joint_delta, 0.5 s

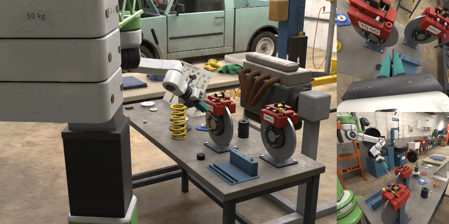R joints -31 77 106 133 -30 -59 87, 651 -299 1024, 40 -62 -68, -50 -77 40, 10. Torso joints 538. Base. Camera -1291 -351 1665, 94 11 -32, 11 -99 -2

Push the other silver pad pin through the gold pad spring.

R271449613515887772581490
